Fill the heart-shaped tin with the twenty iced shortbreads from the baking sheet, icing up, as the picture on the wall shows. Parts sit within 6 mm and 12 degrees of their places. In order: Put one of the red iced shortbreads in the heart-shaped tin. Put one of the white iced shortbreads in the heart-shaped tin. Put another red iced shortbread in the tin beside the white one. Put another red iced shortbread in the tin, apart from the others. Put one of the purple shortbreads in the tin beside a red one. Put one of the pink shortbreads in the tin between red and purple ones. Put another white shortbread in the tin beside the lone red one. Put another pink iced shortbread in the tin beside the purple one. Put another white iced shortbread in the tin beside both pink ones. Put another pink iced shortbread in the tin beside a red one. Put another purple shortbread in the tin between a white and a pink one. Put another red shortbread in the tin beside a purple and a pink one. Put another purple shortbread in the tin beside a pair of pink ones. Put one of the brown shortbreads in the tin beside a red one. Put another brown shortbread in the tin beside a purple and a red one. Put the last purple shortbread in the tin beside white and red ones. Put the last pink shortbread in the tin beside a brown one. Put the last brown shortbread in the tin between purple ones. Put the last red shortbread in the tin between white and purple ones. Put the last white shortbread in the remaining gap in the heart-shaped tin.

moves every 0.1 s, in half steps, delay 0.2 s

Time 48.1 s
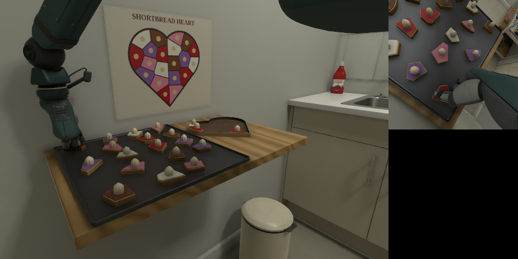C518 R417557387466580550545560434000t548534622i520543617m505540564e485445354

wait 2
R502500499
hold
R500498500
R501494502
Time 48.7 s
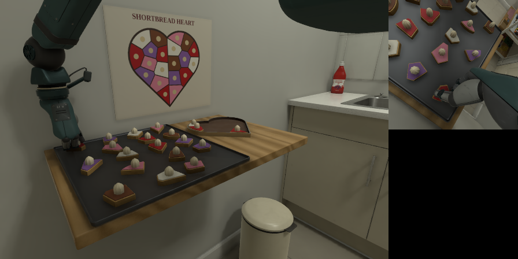C518 R417556387466580550545560434000t547535622i520543618m505540564e485444354

R501486502
R500476500
R500468500
R501462502
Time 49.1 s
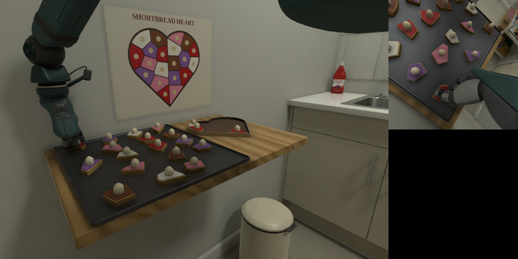C518 R417555387466580550545560434000t547536622i520544618m505540564e485443354

R513464510500504500500
R530470519500510500500
R552480533500520500500
R570488547500528500500
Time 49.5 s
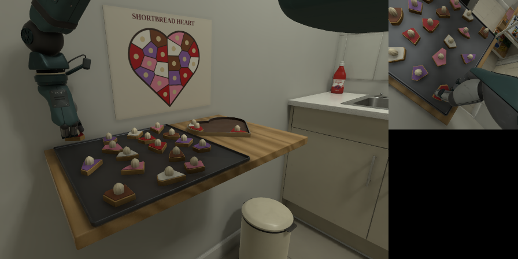C518 R418548388467580550545560434000t547536622i520544618m505540564e486435355

R588494561500536500500
R601498568500540500500
R607500571500542500500
R608500573499542498500
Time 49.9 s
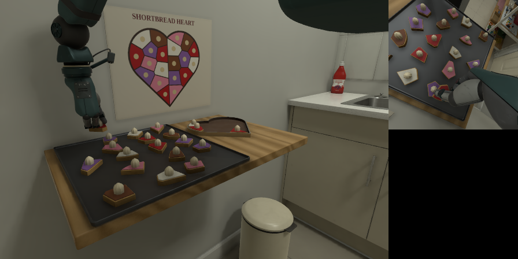C518 R433545398477580556531560426000t547536622i520544618m505540564e491425361

R605500573499540498500
R605500573500540500500
R605498573500542500500
R607500571500542500500
